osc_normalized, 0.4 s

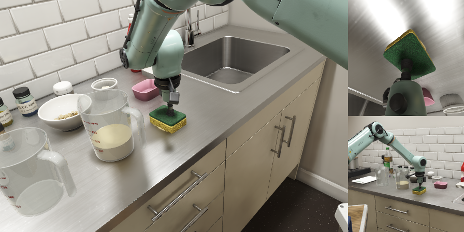R 649 -584 25, 0 0 -100, 91 41 0, 40. Camera 606 55 443, 5 -83 -55, -100 -1 -7

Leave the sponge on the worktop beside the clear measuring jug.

[0.116, -0.102, -0.003, 0.000, 0.000, 0.001, -1.00]
